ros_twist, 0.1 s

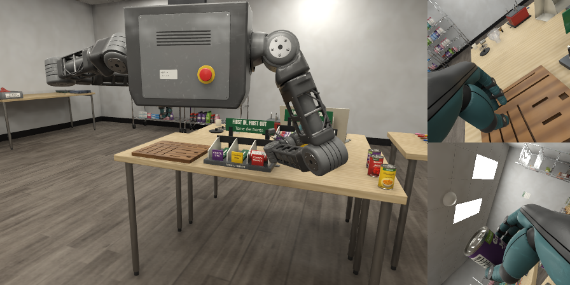R 443 -403 225, 86 -35 38, -46 -86 23, 46, tips 14 16 124, 24 77 125, 6 77 125, -11 43 56. L 519 300 222, 10 -3 -99, -97 20 -10, 16, tips 15 -31 125, 24 -62 126, 6 -62 126, -10 -40 66. Base. Camera -834 -244 431, 95 21 -24, 21 -98 0

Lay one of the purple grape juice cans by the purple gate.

right_twist: {linear: {x: 0.032, y: 0.170, z: 0.114}, angular: {x: -0.52, y: -0.39, z: 0.32}}
right_gripper: {position: 0.031}
right_thumb: {thumb_x: 0.000, thumb_y: 0.000, thumb_z: 0.000}
right_index: {index_x: 0.000, index_y: 0.000, index_z: 0.000}
right_middle: {middle_x: 0.000, middle_y: 0.000, middle_z: 0.000}
right_ring: {ring_x: 0.000, ring_y: 0.000, ring_z: 0.000}
left_twist: {linear: {x: 0.000, y: 0.000, z: 0.000}, angular: {x: 0.00, y: 0.00, z: 0.00}}
left_gripper: {position: 0.016}
left_thumb: {thumb_x: 0.000, thumb_y: 0.000, thumb_z: 0.000}
left_index: {index_x: 0.000, index_y: 0.000, index_z: 0.000}
left_middle: {middle_x: 0.000, middle_y: 0.000, middle_z: 0.000}
left_ring: {ring_x: 0.000, ring_y: 0.000, ring_z: 0.000}
cmd_vel: {linear: {x: 0.000, y: 0.000}, angular: {z: 0.00}}
